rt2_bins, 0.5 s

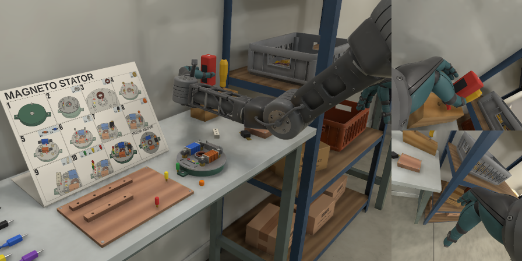R 384 -29 109, 0 0 -100, 100 1 0, 96, tips 15 -12 123, 21 106 124, 4 106 125, -13 107 122. L 737 406 170, 51 -86 -10, -86 -51 -1, 61, tips 15 -9 125, 21 -85 126, 4 -85 125, -13 -86 122. Base. Camera -503 779 529, 88 -25 -41, -27 -96 1

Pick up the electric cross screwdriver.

0 128 128 128 128 128 128 0 128 128 128 128 128 128 128 128 128 128 128 128 135 116 128 127 128 128 91 128 128 128 128 128 128 128 128 128 128 128 128 128 128 128
